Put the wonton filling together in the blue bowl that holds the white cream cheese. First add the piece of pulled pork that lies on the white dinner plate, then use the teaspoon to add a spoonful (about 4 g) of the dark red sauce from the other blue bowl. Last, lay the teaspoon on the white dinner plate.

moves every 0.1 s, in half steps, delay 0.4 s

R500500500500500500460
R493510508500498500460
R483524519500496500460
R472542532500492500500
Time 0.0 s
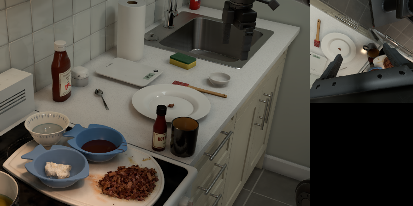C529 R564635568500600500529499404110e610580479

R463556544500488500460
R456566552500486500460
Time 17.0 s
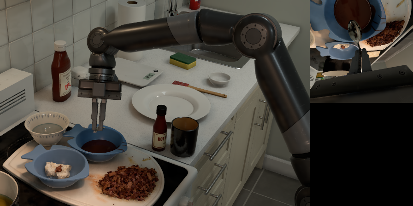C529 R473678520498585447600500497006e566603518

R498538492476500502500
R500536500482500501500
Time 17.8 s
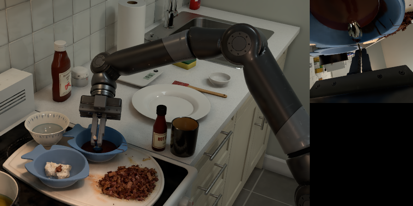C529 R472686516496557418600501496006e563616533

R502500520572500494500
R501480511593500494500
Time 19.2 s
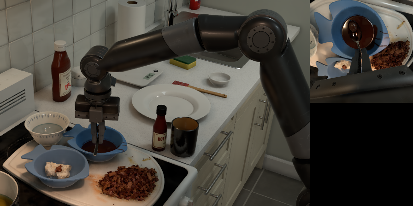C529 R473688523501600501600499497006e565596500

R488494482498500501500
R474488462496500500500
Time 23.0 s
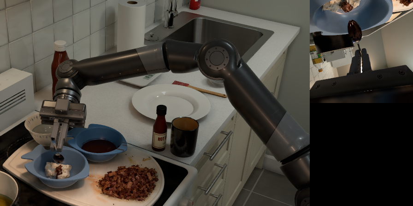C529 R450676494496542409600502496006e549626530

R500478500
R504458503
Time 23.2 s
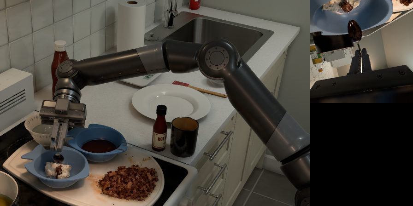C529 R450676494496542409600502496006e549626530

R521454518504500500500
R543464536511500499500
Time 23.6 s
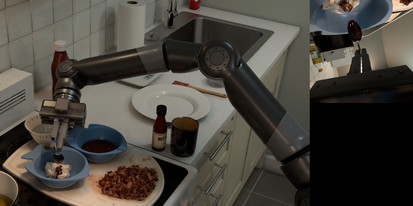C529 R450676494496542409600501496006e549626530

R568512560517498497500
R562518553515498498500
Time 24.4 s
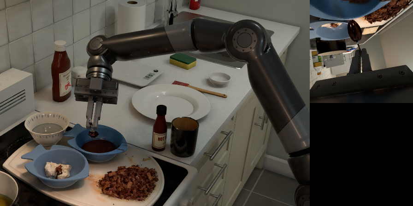C529 R471672513496556417600501496006e565612531

R500530500503500501500
R499524503509500500500
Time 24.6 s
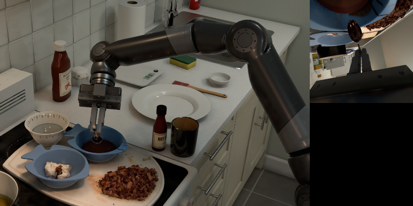C529 R472678514496556418600501496006e566613532

R502522515524500498500
R503520530537500497500
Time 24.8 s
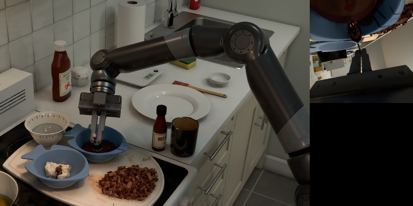C529 R472683514497556418600501497006e565615534

R503520537545500498500
R502518536553500496500
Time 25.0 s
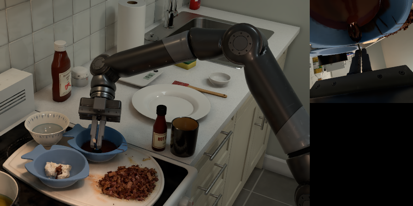C529 R472687514497557418600501497006e564616534

R502502524574500493500
R501478513592500492500
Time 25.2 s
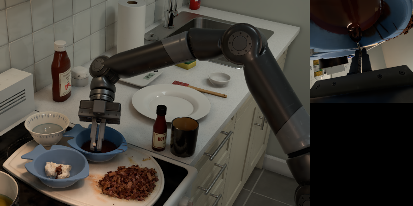C529 R472689515497563422600501497006e564615532

R500468504587500495500
R501476502565500498500
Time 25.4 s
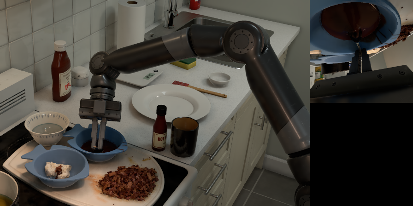C529 R473692519497575433600501497006e564612528

R500488500536500498500
R499496498513500499500
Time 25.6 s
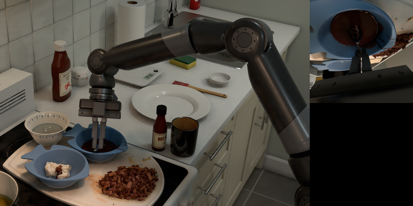C529 R473693522499589454600499497006e564606520

hold
hold
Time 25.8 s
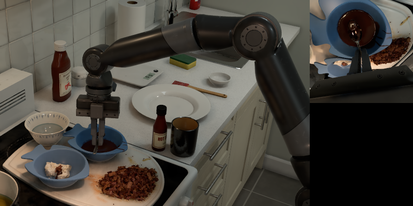C529 R473690523501599485600499497006e565599507

hold
hold
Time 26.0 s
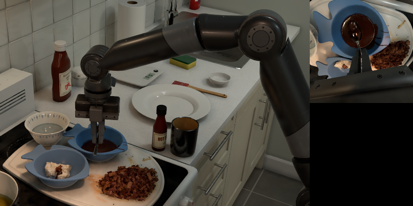C529 R473688523501600500600499497006e565596501

hold
hold
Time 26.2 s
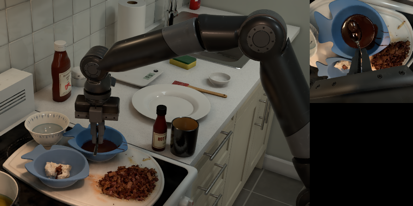C529 R473689523501600501600499497006e565596501

hold
hold
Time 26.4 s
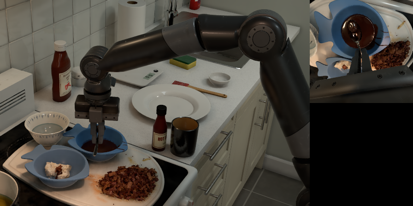C529 R473689523501600501600499497006e565596501

hold
R489494481497500499500
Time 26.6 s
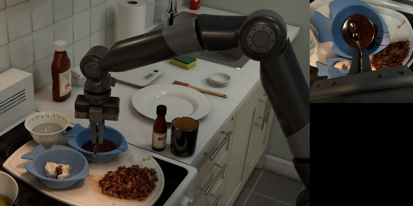C529 R473689523501600501600499497006e565596501

R476486461496500500500
R463482443494500501500
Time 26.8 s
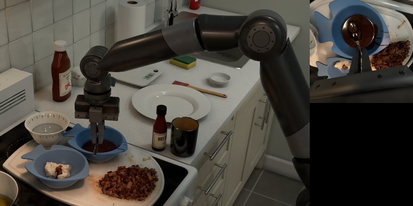C529 R473689523501600501600499497006e565596501

R456482433491500500500
R453484428487500501500
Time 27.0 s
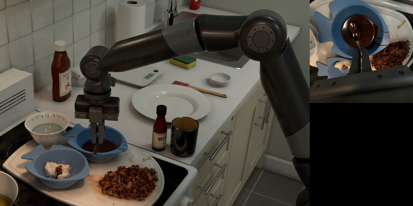C529 R473689523501600501600499497006e565596501

R456486433480500502500
R460488437473500501500e475524521
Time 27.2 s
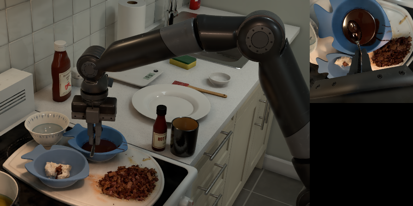C529 R470687519501600500600499497006e564596500

R462488441467500502500
R462492444463500504500
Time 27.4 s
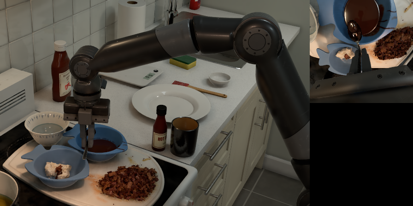C529 R466685511501600496600499497006e561598499

R463494445463500504500
R470494459464500502500
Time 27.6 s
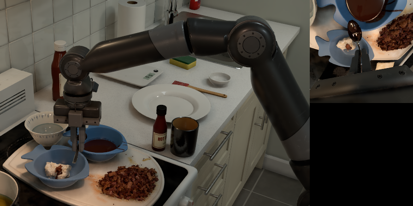C529 R461684504501599490600499497006e558600499

R479492475464500502500
R488492491463500503500
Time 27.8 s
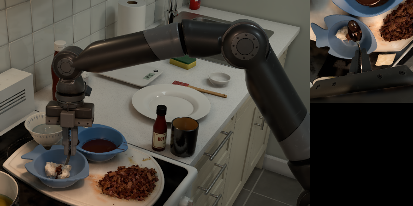C529 R457682498500598478600499497006e555603502

R494490501463500504500
R497490506463500504500
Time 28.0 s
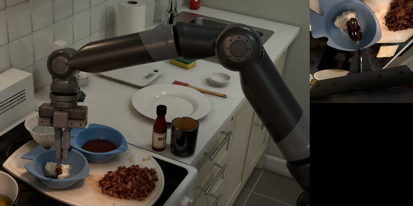C529 R453682491499594466600500497006e552606505

R500490509464500502500
R501492513464500502500
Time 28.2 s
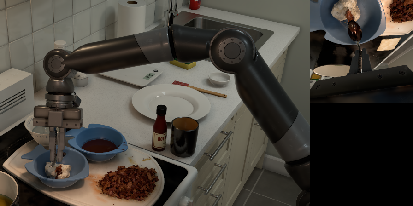C529 R451681488499589454600500497006e550609508

R501490513464500502500
R502492515463500503500
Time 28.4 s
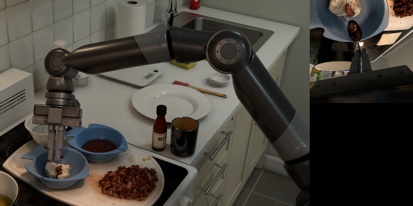C529 R450680488498581442600500497006e550612513

R503494517464500502500
R502494515469500501500
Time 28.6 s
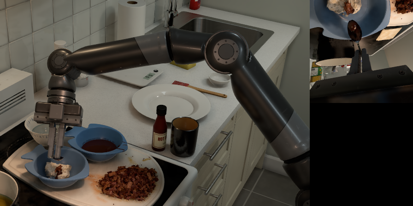C529 R450679489497573432600501497006e550615518

R500494512474500503500
hold
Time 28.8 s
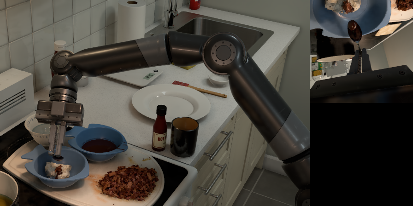C529 R450678491497563423600501496006e550619523

R501500502496500500500
hold
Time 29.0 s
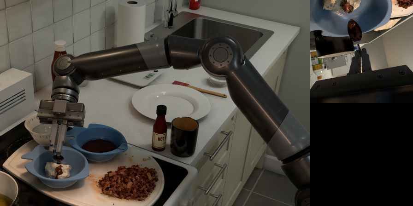C529 R450677492496555417600501496006e550623528

R500500500
hold
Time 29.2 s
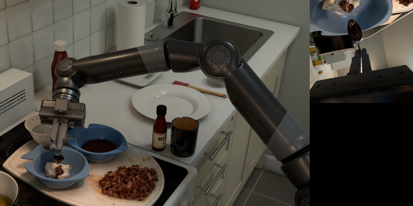C529 R450676494496544410600501496006e549627532

hold
hold
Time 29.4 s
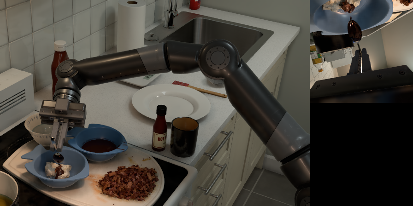C529 R450676494496542409600502496006e549628532

hold
hold
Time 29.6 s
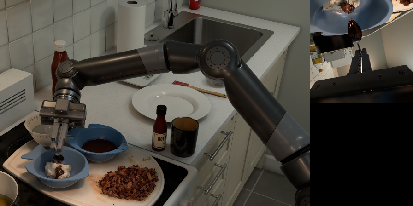C529 R450676494496542409600501496006e549628533

hold
R501476502
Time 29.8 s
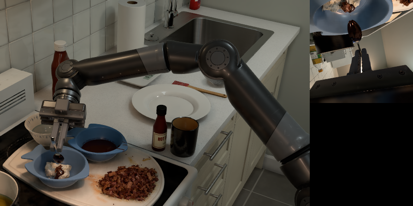C529 R450676494496542409600501496006e549628532

R502454503
R511448515504500500500
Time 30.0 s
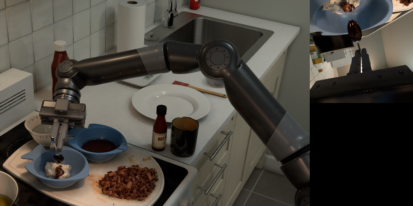C529 R450676494496542409600501496006e549628532

R523458528509498500500
R535478547518500499500
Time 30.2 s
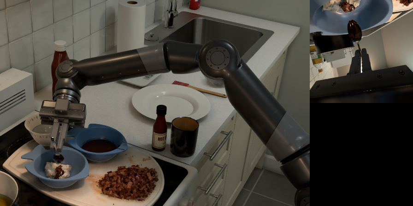C529 R450676494496542409600501496006e549628532

R545498560524500498500
R553508571529500498500
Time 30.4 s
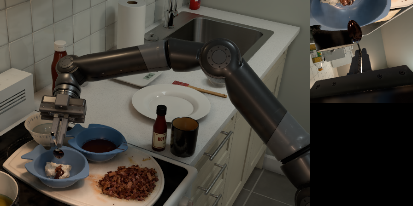C529 R450672495496542409600501496006e550626532

R559514577530500497500
R561514580530500497500
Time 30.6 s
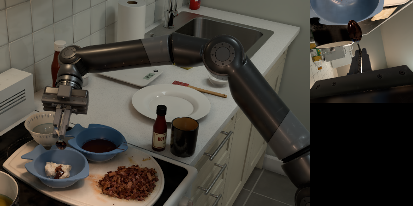C529 R452667498496545411600501496006e552623531

R559514581532498496500
R559514581533498498500
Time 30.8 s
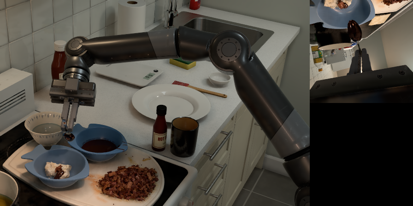C529 R457667504496553415600501496006e556619531

R560516583533500498500
R560516583533500498500
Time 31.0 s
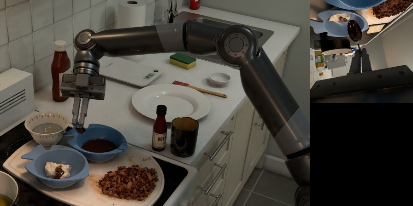C529 R463668512496562421600501496006e561615530

R560518583533500498500
R559518586529500498500
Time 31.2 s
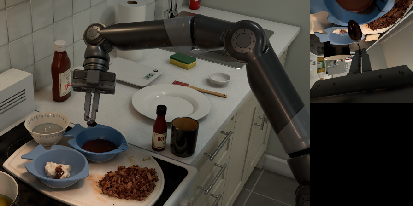C529 R469670521497570429600501497006e565612530

R559516586526500497500
R559516586526500497500
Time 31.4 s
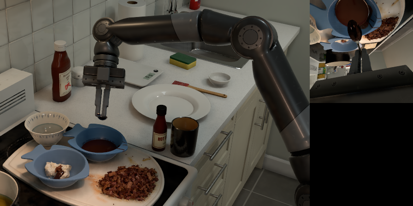C529 R476672530497578438600501497006e569608528

R560516588524500498500
R560518590524500498500
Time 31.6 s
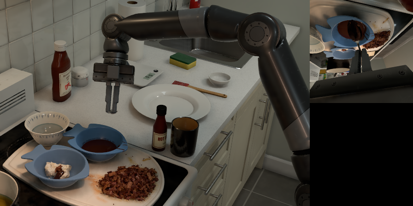C529 R482674539498585448600500497006e573605527

R560520588524500498500
R560520588527500499500
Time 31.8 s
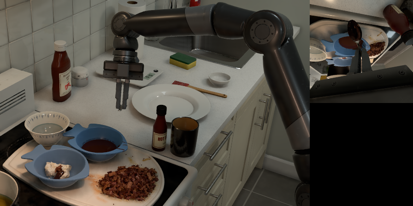C529 R488676549498590456600500497006e576603527

R560522590529500498500
R560526590526500497500
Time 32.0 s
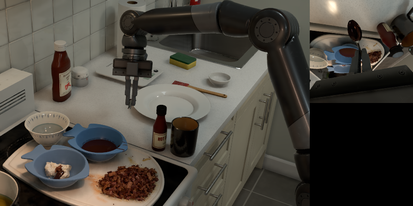C529 R495677558499593464600500497006e579602526

R559530589521500497500
R558534587518500499500
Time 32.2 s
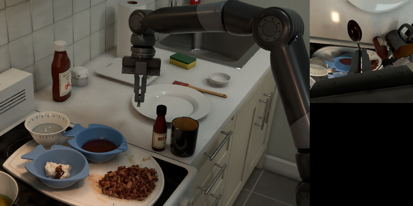C529 R501680568499596473600500497006e581601526

R557540585515500498500
R551546579513500499500e516518532
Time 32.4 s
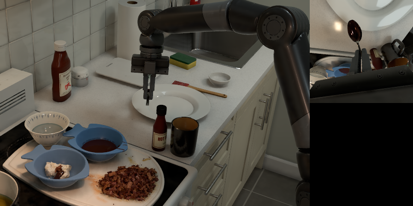C529 R507682578500598483600500497006e584600526

R545550569511500499500
R532544549506500499500
